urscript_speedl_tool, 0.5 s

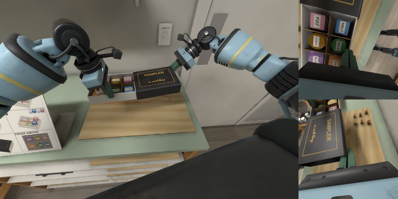R 92 316 478, -72 68 -12, -18 -1 98, 2. L -146 301 305, 19 98 7, 16 4 -99, 2. Base. Head -18 47. Camera 1379, 0 74 68, 100 0 0

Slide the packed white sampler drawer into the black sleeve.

speedl(in_tool([-0.006, -0.005, 0.017, -0.03, 0.09, 0.01]), a=5) # right
rq_move(255) # right
speedl(in_tool([0.000, 0.000, 0.000, 0.00, 0.00, 0.00]), a=5) # left
rq_move(255) # left
set_base([0.000, 0.000, 0.000])
set_head([0.00, 0.00])
